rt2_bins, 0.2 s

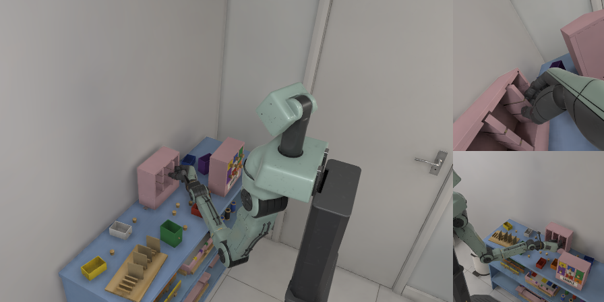R 637 -462 139, 93 -10 -36, -10 -99 0, 6, tips 19 42 148, 30 67 150, 8 68 149, -14 51 67. Base. Camera -113 918 1375, 27 -77 -57, -92 -38 8

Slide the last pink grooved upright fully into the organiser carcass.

0 128 128 128 128 128 128 255 128 120 131 129 133 129 129 132 129 128 128 128 128 128 128
